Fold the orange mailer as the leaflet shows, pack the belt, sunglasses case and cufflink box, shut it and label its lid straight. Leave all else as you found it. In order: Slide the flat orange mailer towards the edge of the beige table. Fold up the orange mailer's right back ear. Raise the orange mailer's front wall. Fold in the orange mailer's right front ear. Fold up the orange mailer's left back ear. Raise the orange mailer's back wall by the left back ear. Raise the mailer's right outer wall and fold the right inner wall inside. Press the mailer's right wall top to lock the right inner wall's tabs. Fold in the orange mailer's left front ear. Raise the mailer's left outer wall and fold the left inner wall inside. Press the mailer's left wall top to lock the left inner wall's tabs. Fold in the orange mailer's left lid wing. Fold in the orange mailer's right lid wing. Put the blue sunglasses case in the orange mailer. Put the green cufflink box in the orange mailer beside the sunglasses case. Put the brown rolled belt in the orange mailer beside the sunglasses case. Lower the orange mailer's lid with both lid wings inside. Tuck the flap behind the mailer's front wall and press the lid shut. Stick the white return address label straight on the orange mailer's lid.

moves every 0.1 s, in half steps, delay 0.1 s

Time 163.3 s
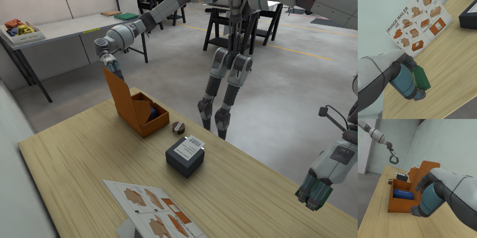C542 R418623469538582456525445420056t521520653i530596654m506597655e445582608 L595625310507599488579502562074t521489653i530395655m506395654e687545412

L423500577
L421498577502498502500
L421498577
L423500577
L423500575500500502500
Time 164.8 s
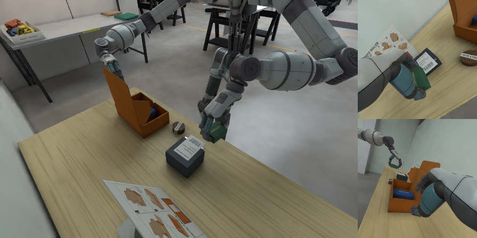C542 R418623469537582456525446420056t521520653i530596654m506597655e445582608 L533626372505599489577503564074t522489654i530395655m506395654e665584415

L421500577
L423498577
L423498577
L421498577500498502500
L421500577e412544518
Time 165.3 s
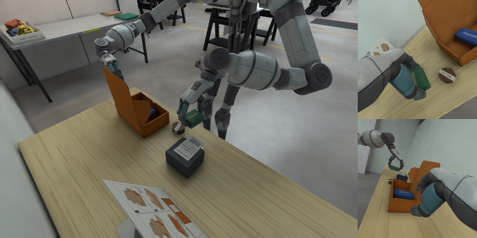C542 R418623469537582456525446420056t521520653i530596654m506597655e445582608 L512626393505599489576503565074t522489654i530395655m506395654e643600419

L421500577e410538518
L421498575e408536520
L421500573500498500500e404534525
L419500571e403528527
L414498568e401522529
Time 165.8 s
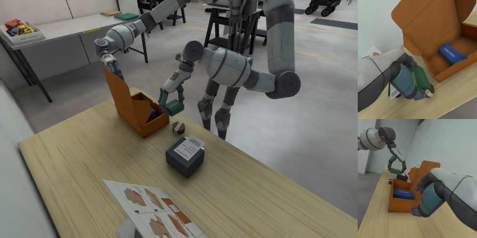C542 R418623469538582456525446420056t521520653i530596654m506597655e445583608 L491626413505599489574504567074t522489654i530395655m506395654e619611424

L412500564500498502500e401518531
L409502562e402514533
L409502559e404508535
L407500557e404502535
L406502555e406498537
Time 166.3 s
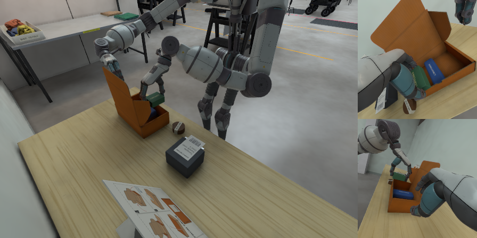C542 R418623469537582456525445420056t521520653i530596654m506597655e445582608 L467627430504599490574504568074t522489654i530395655m506395654e592615433

L406504555e408496538
L406506549e412492538
L409518532e422488535
L417528515e437488529
L450520501e466492515
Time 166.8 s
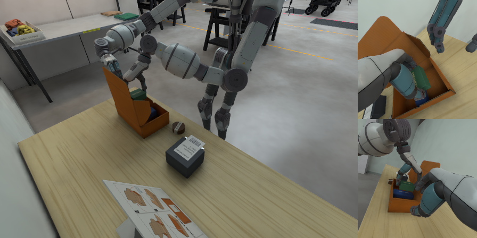C542 R418623469537582456525445420056t521520653i530596654m506597655e445582608 L441630442505599490574503568074t522489654i530395655m506395654e568613443

L486510498e493498505
Le504500499
hold
L502500500
hold
